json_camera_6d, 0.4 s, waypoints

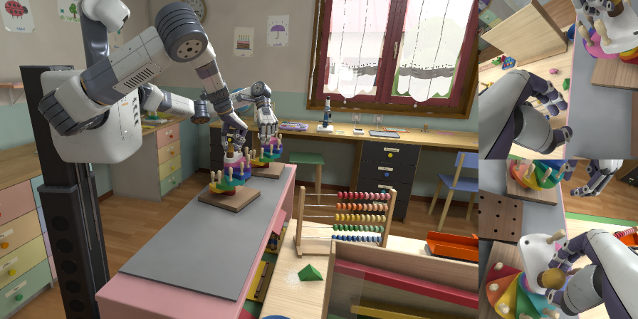R -32 -45 1090, -15 97 21, 77 -2 63, 23, tips 12 27 124, 24 65 125, 7 65 125, -10 42 56, -22 42 51. L 101 -79 1249, -1 95 32, -21 -31 93, 22, tips 15 -28 124, 23 -65 125, 6 -65 126, -10 -40 66, -22 -39 60. Base. Camera 1322, 1 -95 -32
{"right": {"position": [-0.032, -0.045, 1.090], "rotation": [-0.614, -0.258, 0.746, 0.775, -0.017, 0.632], "gripper": 0.023, "thumb": [0.012, 0.027, 0.124], "index": [0.024, 0.065, 0.125], "middle": [0.007, 0.065, 0.125], "ring": [-0.010, 0.042, 0.056], "little": [-0.022, 0.042, 0.051]}, "left": {"position": [0.101, -0.079, 1.249], "rotation": [-0.978, 0.057, -0.202, -0.210, -0.313, 0.926], "gripper": 0.022, "thumb": [0.015, -0.028, 0.124], "index": [0.023, -0.065, 0.125], "middle": [0.006, -0.065, 0.126], "ring": [-0.010, -0.040, 0.066], "little": [-0.022, -0.039, 0.060]}, "base": [0.000, 0.000, 0.000]}

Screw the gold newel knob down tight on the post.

{"right": {"position": [-0.031, -0.045, 1.090], "rotation": [0.227, -0.308, 0.924, 0.957, 0.248, -0.153], "gripper": 0.008, "thumb": [0.020, 0.055, 0.114], "index": [0.022, 0.053, 0.121], "middle": [0.006, 0.054, 0.120], "ring": [-0.010, 0.043, 0.056], "little": [-0.021, 0.041, 0.051]}, "left": {"position": [0.101, -0.078, 1.250], "rotation": [-0.978, 0.057, -0.203, -0.210, -0.313, 0.926], "gripper": 0.022, "thumb": [0.014, -0.028, 0.124], "index": [0.023, -0.065, 0.125], "middle": [0.006, -0.065, 0.126], "ring": [-0.010, -0.040, 0.065], "little": [-0.021, -0.039, 0.059]}, "base": [0.000, 0.000, 0.000]}
